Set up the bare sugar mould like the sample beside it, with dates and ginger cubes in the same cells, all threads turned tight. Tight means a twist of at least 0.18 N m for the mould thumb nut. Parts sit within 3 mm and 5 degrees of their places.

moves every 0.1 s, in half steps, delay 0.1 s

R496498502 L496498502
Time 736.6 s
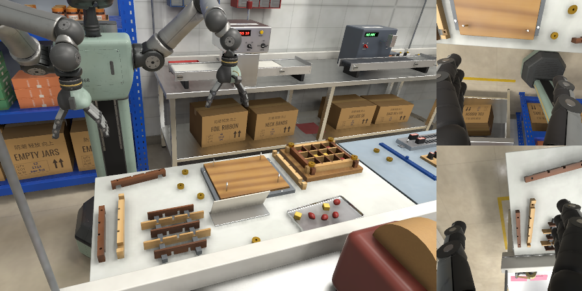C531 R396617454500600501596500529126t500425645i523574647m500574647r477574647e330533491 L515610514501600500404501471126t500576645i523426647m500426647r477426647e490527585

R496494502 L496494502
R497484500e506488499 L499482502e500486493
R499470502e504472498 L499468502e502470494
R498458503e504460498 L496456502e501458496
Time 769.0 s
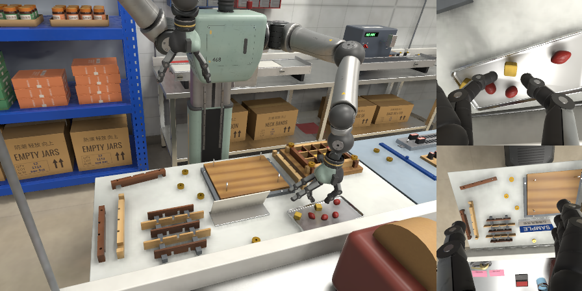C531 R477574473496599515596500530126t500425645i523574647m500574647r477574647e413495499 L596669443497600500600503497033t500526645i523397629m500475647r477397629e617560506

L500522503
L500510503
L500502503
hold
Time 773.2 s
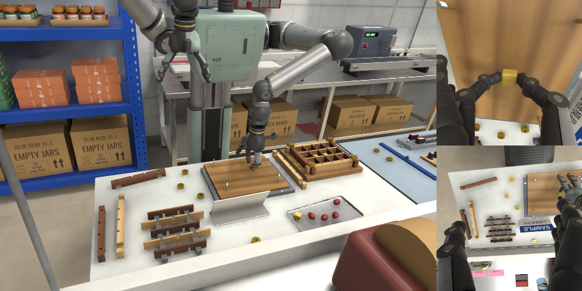C531 R477574473496599515596500530126t500425645i523574647m500574647r477574647e413495498 L541664488499600503529503404018t500518645i523411640m500483647r477411640e601550498

L504528501
L503522502
L500512503
hold
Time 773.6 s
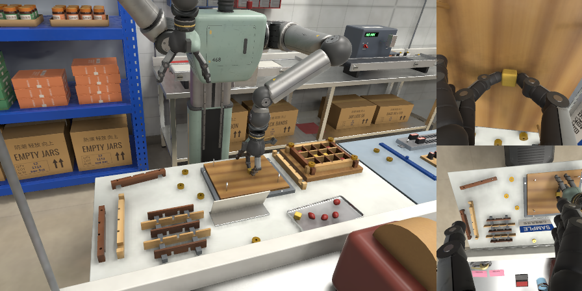C531 R477574473496599515596500530126t500425645i523574647m500574647r477574647e413495498 L541670488500600502530502405018t500518645i523411640m500483647r477411640e601554497

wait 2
Lt500496499m500506498
Lt500499500m500502500
Lt500501500m500499500
hold
Lt500501500m500499500
Lt500501500m500499500
Lt500503500m500497500
Lt500505500i500496497m500495500r500496497
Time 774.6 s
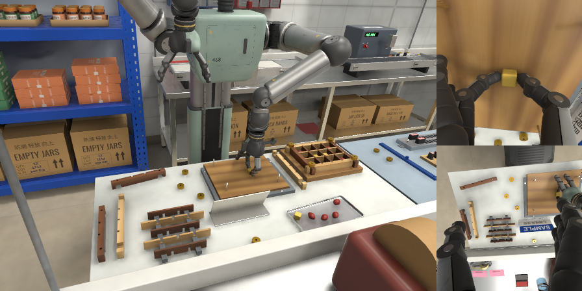C531 R477574473496599515596500530126t500425645i523574647m500574647r477574647e413495498 L541670488500600501530501405022t500520645i523411640m500481647r477411640e601554497

Li500491494m500496500r500491494
Li500489492r500489492
Li500491493r500491493
Li500495495r500495495
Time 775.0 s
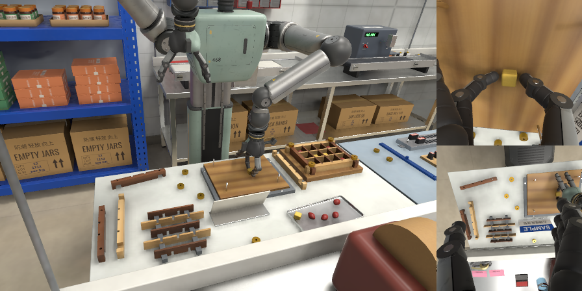C531 R477574473496599515596500530126t500425645i523574647m500574647r477574647e413495498 L541670488500600501530501405030t500524645i523402633m500477647r477402633e601554497

R500500503t500501500i500499500m500499500r500499500 L502496501i500497497r500497497
R495508494t500502500i500499500m500499500r500499500 L502478501i500497497r500497497
R488518486497502500500t500507502i500496501m500496501r500496501 L503460500t500501500
R484524481496504499500t500501500i500499500m500499500r500499500 L509452487502496501500m500499500
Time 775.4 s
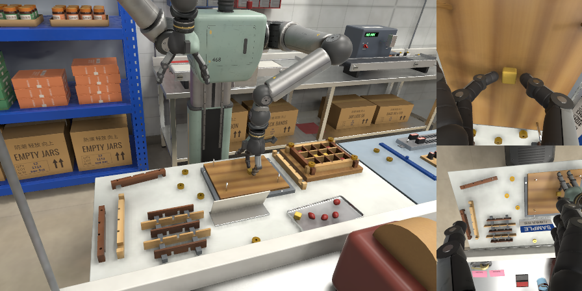C531 R476576472495599515596500529126t500426645i523573647m500573647r477573647e413495498 L542667487500600501530501405030t500525645i523401632m500477647r477401632e601553497

R481528479496504499500t500503500i500496500m500496500r500496500 L517454473504488501500
R477532474496506499500t500505499i500494499m500494499r500494499 L530464455506462502500
R474538468496510499500t500508499i500491499m500491499r500491499 L541474441506434505500i500496496r500496496e536494519
R470544463496514499500t500509499i500490499m500490499r500490499 L545484434505416504500
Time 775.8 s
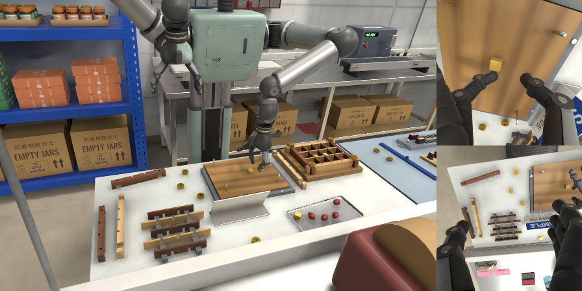C531 R471583466497599512597500525117t500432646i523566647m500566647r477566647e409499496 L546658480498600504549505413032t500526645i523400632m500476647r477400632e606547500

R467546461496518499500t500505502i500498501m500498501r500498501 L547490432505408504500
R463550459497520500500t500515503i500493502m500493502r500493502 L548496434504404505500
R463552456497522500500t500497499i500497500m500497500r500497500e486530485 L548498434502402504500e530524517
R463552456496522499500t500499498i500493499m500493499r500493499e487528488 L547498435502402504500e522522514
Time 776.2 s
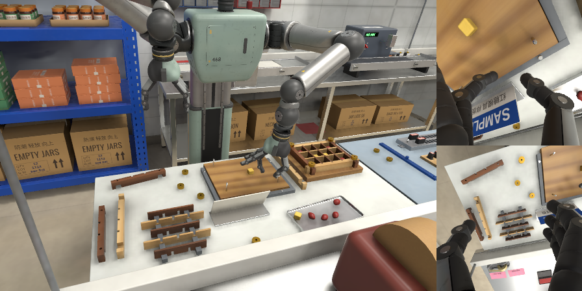C531 R463594457499599511599500511099t500442647i523558648m500558648r477558648e404507492 L556656464491600503594510467032t500526645i523400632m500476647r477400632e614551504

R462550457494520501500t500499498i500493499m500493499r500493499 L546500437499404504500e519524511
R462552457494520501500t500506499i500491500m500491500r500491500 L547500435499404504500
R465552457496522499500t500509499i500495500m500495500r500495500 L546502437499404504500
R464552454496522499500t500511500i500495500m500495500r500495500e488546479 L545504434498404503500
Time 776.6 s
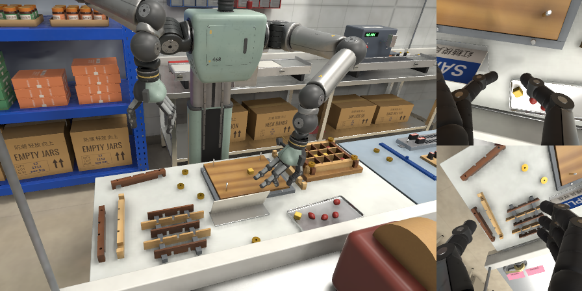C531 R454606447500600508600500495089t500442645i523550647m500550647r477550647e401513490 L565656449488599494591514538032t500526645i523400632m500476647r477400632e618556507

R463552456496522502500t500510500i500495500m500495500r500495500e489550477 L544506436496410502500
R463552456496522502500t500509500i500492500m500492500r500492500 L541512441494436501500
R463550456494520501500t500508500i500494500m500494500r500494500e494544481 L534516450493468503500
R463550459494520501500t500508500i500493500m500493500r500493500e493546483 L524522470496486502500
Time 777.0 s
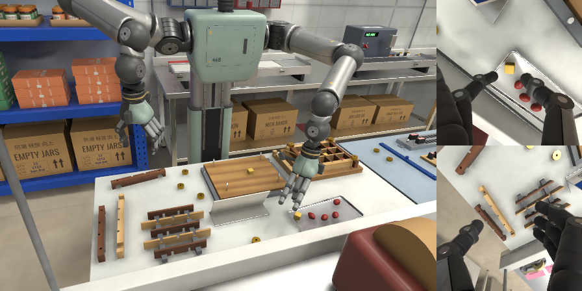C531 R446618436501600506598500478072t500453645i523543647m500543647r477543647e398523486 L574659435491598485556518581032t500526645i523400632m500476647r477400632e617562506

R467548461496518502500t500508500i500494500m500494500r500494500e499542482 L510522490
R468544462496516502500t500508500i500495500m500495500r500495500e505536479 L503514500
R468544462496514499500t500509500i500494500m500494500r500494500e503538482
R472538467494510501500t500510500i500495500m500495500r500495500e503530485
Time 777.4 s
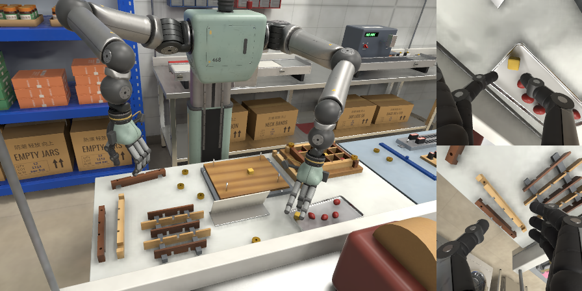C531 R438629427500600503594501465057t500461645i523537647m500537647r477537647e397532482 L576663431491598483553519583032t500526645i523400632m500476647r477400632e615565505

R477532474496506502500t500505500i500495500m500495500r500495500e508520486
R484524478t500506500i500495500m500495500r500495500e511516485
R486522482497502500500t500505500i500495500m500495500r500495500e505522489
R489516487t500502500i500498500m500498500r500498500e504520491
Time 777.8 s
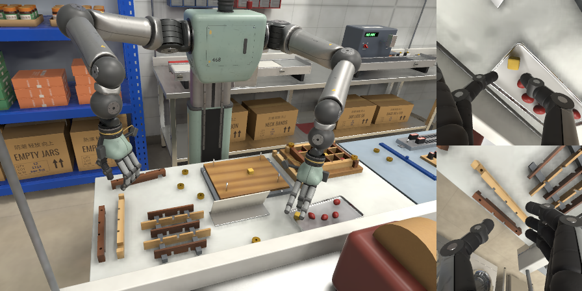C531 R433636420500600502592501462044t500469645i523531647m500531647r477531647e398538480 L576663431491598483553519582032t500526645i523400632m500476647r477400632e616565505

R491512491t500510497i500495499m500495499r500495499
R496504495t500502500i500498500m500498500r500498500
Rt500504499i500498500m500498500r500498500
Rt500498500i500499500m500499500r500499500
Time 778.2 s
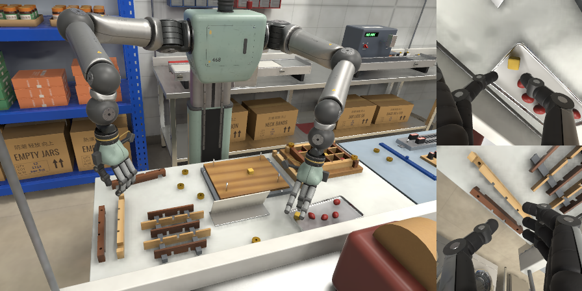C531 R431639418500600501592500461035t500474645i523527647m500527647r477527647e398541479 L576663431491598483553519582032t500526645i523400632m500476647r477400632e616565505

Rt500498500
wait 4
R503496502
hold
hold
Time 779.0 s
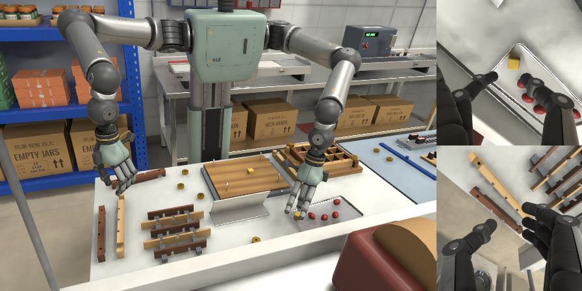C531 R431639418500600501592500461036t500473645i523526647m500526647r477526647e398541479 L576663431491598483553519582032t500526645i523400632m500476647r477400632e616565505

hold
L498512503
L495528504
L496538502498498499500
L497540500
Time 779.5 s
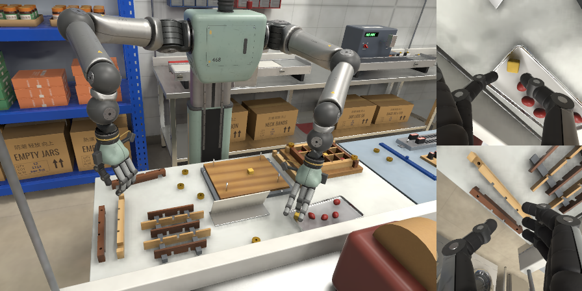C531 R431639418500600501592500461036t500473645i523526647m500526647r477526647e398540479 L575666432491598484553519582032t500526645i523400632m500476647r477400632e615567505

L498534503
L502522504
L502510504
hold
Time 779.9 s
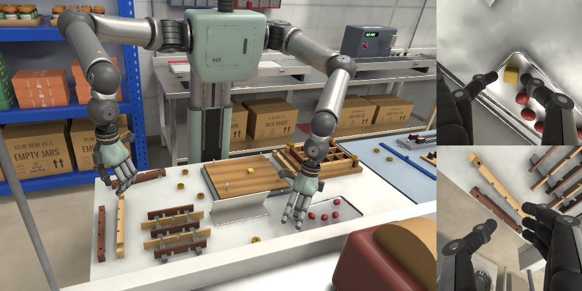C531 R431639418500600501592500461036t500473645i523526647m500526647r477526647e398540479 L575673431492598483553519583032t500526645i523400632m500476647r477400632e613571505

L500500503t500501500
Lt500498500i500497497m500503499r500497497
Lt500495500m500506499
hold
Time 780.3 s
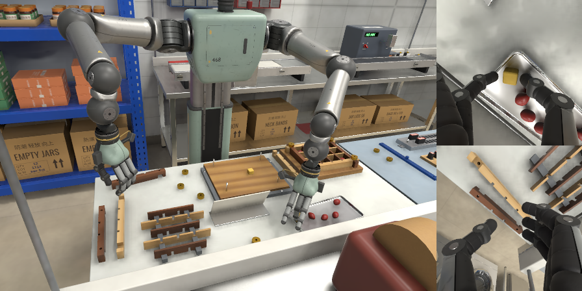C531 R431639418500600501592500461036t500473645i523526647m500526647r477526647e398540479 L575673431492598483553519583030t500525645i523400632m500477647r477400632e613572505

Lt500495500i500497497m500505500r500497497
Lt500495500m500505500
Lt500495500
Lt500498499i500497497m500503499r500497497
Lt500497498i500499500m500506497r500499500
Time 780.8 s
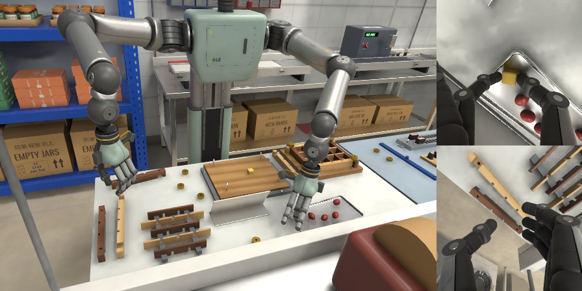C531 R431639418500600501592500461036t500473645i523526647m500526647r477526647e398540479 L575674431492598483553519583019t500519645i523401633m500482647r477401633e613572505

Li500502501m500507497r500502501
Lt500495499i500503502m500508498r500503502
Lt500494499i500506504m500506499r500506504
Li500507505r500507505
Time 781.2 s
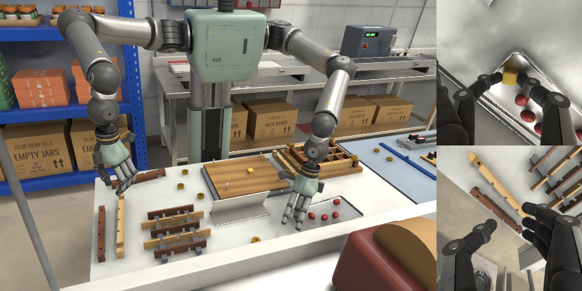C531 R431639418500600501592500461036t500473645i523526647m500526647r477526647e398540479 L575674431492598483553519583018t500519645i523404634m500483646r477404634e613572505

hold
L500496503i500506504m500508498r500506504e495494496
L500478503e500484497
L499456504500502500500e504474498
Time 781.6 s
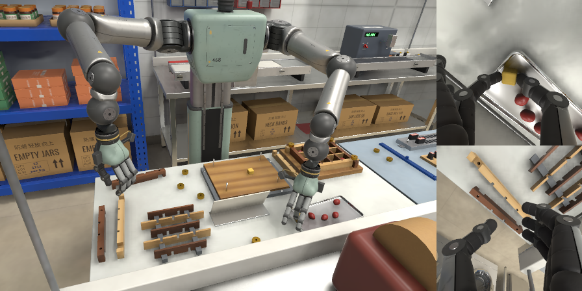C531 R431639418500600501592500461036t500473645i523526647m500526647r477526647e398541479 L575673431492598483553519583018t500519645i523411639m500483647r477411639e613571504

L494436508500510503500
L487424518500524503500
L471422533500552500500
L455430549500578500500
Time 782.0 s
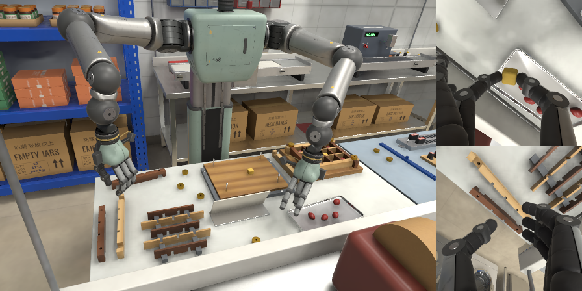C531 R431639418500600501592500461036t500473645i523526647m500526647r477526647e398540479 L573659434489598484564519575018t500519645i523413640m500483647r477413640e616563506

L444448563500592500500e503450500
R500498503 L437464570500598500500e492456494
L433482575500598500500e481470489
L432492577502598501500e473472483
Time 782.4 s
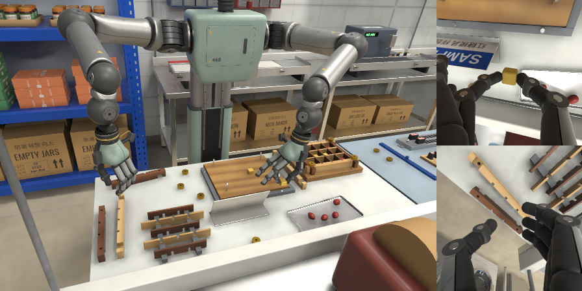C531 R431639418500600501592500461036t500473645i523526647m500526647r477526647e398541479 L560649448483598495597518516018t500519645i523413640m500483647r477413640e618553506

L429498577502598501500
L430498575500598500500
L428502579500600500500
L430506575499596502500
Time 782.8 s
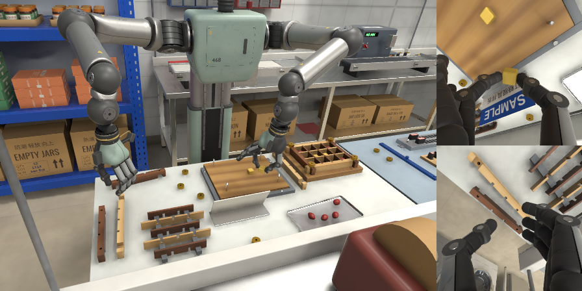C531 R431639418500600501592500461036t500473645i523526647m500526647r477526647e398541479 L545649465486599509582517445018t500519645i523413640m500483647r477413640e610547502

L433518575499590502500e431490469
L441530568498578499500e428498470
L455540551498552499500e440512476
L473548534500524500500
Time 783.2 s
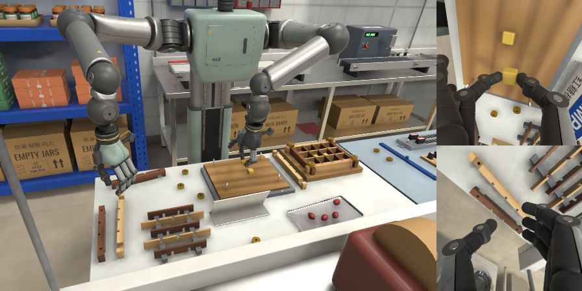C531 R431639418500600501592500461036t500473645i523526647m500526647r477526647e398540479 L532654480495599516534517407018t500519645i523413640m500483647r477413640e596544496

L489544519500508500500
L497532508
L500516503
hold
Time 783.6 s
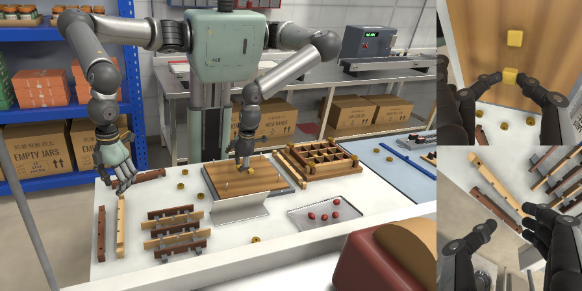C531 R431639418500600501592500461036t500473645i523526647m500526647r477526647e398541479 L529663484496599516527517405018t500519645i523413640m500483647r477413640e590550494

hold
hold
L503512502
L505526504
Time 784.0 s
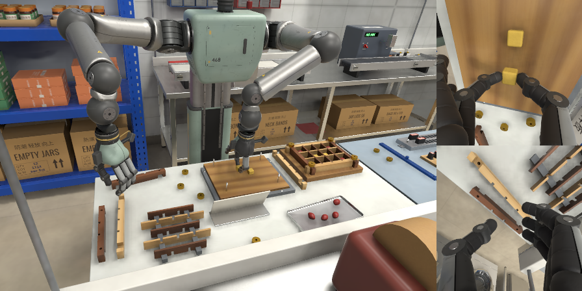C531 R431639418500600501592500461036t500473645i523526647m500526647r477526647e398541479 L529664483496599516527517405018t500519645i523413640m500483647r477413640e590550494

L503528502499498502500
L500522503
L502512504500500500500
hold
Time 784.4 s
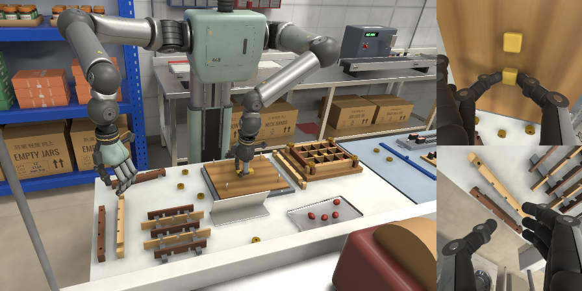C531 R431639418500600501592500461036t500473645i523526647m500526647r477526647e398541479 L529669484496599516528517405018t500519645i523413640m500483647r477413640e590555494

hold
Lt500498499m500504499
Lt500499500m500501500
Lt500501500m500499500
hold
Lt500502500m500499500
Lm500499500
Lt500506500i500499499m500495500r500499499
Lt500507500i500492495r500492495
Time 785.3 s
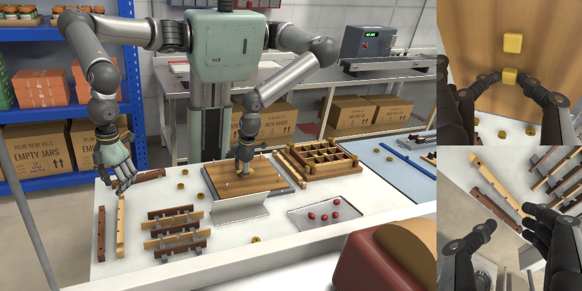C531 R431639418500600501592500461036t500473645i523526647m500526647r477526647e398541479 L529669484496599516528517405022t500520645i523413640m500480647r477413640e590555493

Lt500507500i500489492r500489492
Lt500506500i500489492m500499499r500489492
Lt500505500i500492494r500492494
Li500495496r500495496
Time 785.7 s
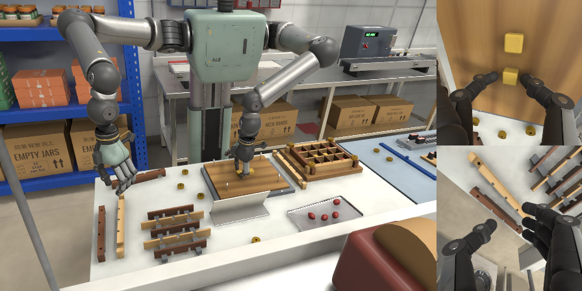C531 R431639418500600501592500461036t500473645i523526647m500526647r477526647e398541479 L529669484496599516528517405031t500525645i523402633m500477647r477402633e590555493

L502488501
L502466501i500499499r500499499
L509450494500496500500t500500501i500499499m500499500r500499499
L526442482497490500500t500498500i500499499
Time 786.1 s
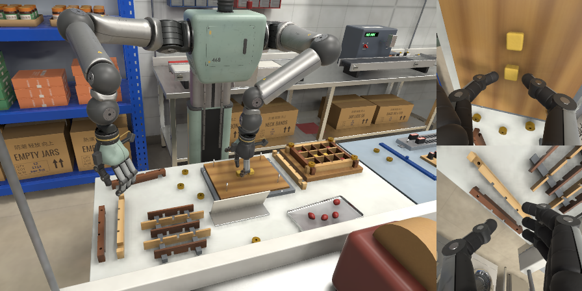C531 R431639418500600501592500461036t500473645i523526647m500526647r477526647e398541479 L530665483496599516528517405033t500528645i523398630m500477646r477398630e591553494

L549448464496474499500e541462518
L570460445495450496500t500498500
L585474431495432496500
L592488424497424498500
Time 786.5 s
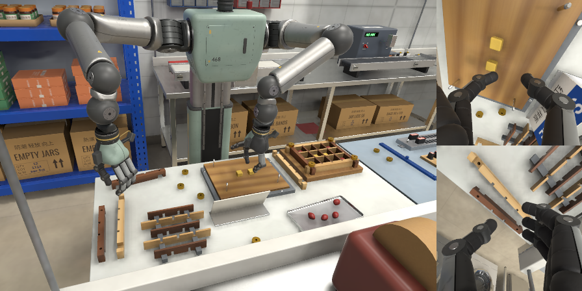C531 R431639418500600501592500461036t500473645i523526647m500526647r477526647e398540479 L541655473493599511553513416032t500526645i523398629m500476646r477398629e600545498

L596496422498422496500
L595500423497420493500
L592500424497420493500e520514510
L594500422497420493500e508514503
